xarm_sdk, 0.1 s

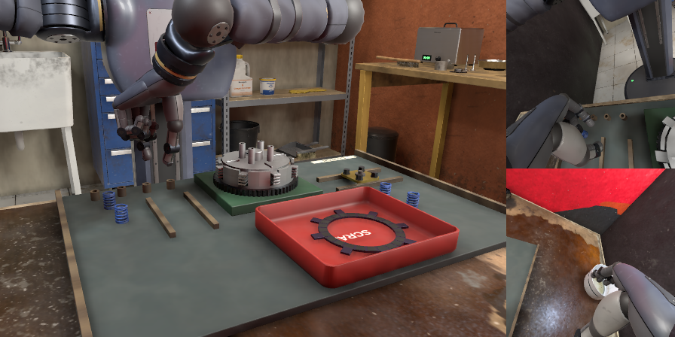R 461 -346 296, 0 0 -100, 92 -39 0, 96, tips 15 -12 123, 21 106 124, 4 106 125, -13 107 122, -28 104 102. L 441 -118 87, -1 1 -100, 82 57 0, 15, tips 15 -26 124, 15 -68 126, 7 -43 74, -10 -40 66, -21 -39 59. Camera 1060 -232 268, -87 38 -31, 40 92 2
right.set_servo_cartesian([460.9, -345.7, 296.4, 179.9, 0.0, 67.3])
right.set_gripper_position(850)
right.move_thumb(15.0, -12.0, 123.1)
right.move_index(21.1, 105.6, 124.2)
right.move_middle(4.0, 106.3, 125.3)
right.move_ring(-12.5, 106.7, 121.6)
right.move_little(-28.1, 104.4, 102.2)
left.set_servo_cartesian([440.6, -117.5, 87.1, -179.7, -0.8, 124.7])
left.set_gripper_position(131)
left.move_thumb(14.8, -26.0, 124.4)
left.move_index(15.5, -68.3, 125.9)
left.move_middle(6.6, -43.2, 74.2)
left.move_ring(-9.8, -40.3, 66.0)
left.move_little(-21.0, -39.1, 59.1)

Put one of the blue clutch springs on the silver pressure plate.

right.set_servo_cartesian([461.1, -345.8, 296.7, 179.9, 0.0, 67.3])
left.set_servo_cartesian([438.7, -160.8, 65.2, -180.3, -0.1, 133.1])
left.set_gripper_position(130)
left.move_thumb(14.6, -26.1, 124.4)
left.move_index(15.4, -68.1, 125.9)
left.move_middle(6.6, -43.3, 74.4)
left.move_ring(-9.9, -40.3, 65.8)
left.move_little(-21.6, -39.2, 58.8)
